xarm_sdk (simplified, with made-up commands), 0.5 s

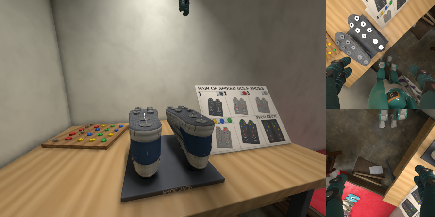R 412 -152 346, 0 0 -100, 1 100 0, 126, tips 0 -75 146, 12 74 147, -12 74 147. L 450 199 464, 0 0 -100, 16 -99 0, 113, tips 0 66 146, 12 -64 147, -12 -64 147. Base. Head 46 11. Camera 171 67 257, 68 70 -19, 72 -70 0
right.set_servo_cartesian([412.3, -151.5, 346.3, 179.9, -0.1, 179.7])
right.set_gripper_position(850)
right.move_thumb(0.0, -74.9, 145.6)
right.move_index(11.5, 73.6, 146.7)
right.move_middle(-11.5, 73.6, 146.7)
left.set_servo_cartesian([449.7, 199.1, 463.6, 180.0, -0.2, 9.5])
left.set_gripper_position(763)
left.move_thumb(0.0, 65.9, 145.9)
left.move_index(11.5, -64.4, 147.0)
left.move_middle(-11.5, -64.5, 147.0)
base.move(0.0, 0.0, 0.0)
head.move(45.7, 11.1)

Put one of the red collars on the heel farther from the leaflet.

right.set_servo_cartesian([412.4, -151.5, 346.6, 179.9, -0.1, 179.7])
left.set_servo_cartesian([410.0, 304.4, 414.0, 180.1, -0.1, 36.2])
left.set_gripper_position(559)
left.move_thumb(0.0, 53.6, 146.0)
left.move_index(11.5, -44.0, 146.9)
left.move_middle(-11.5, -44.0, 146.9)
base.move(0.1, 0.0, 0.0)
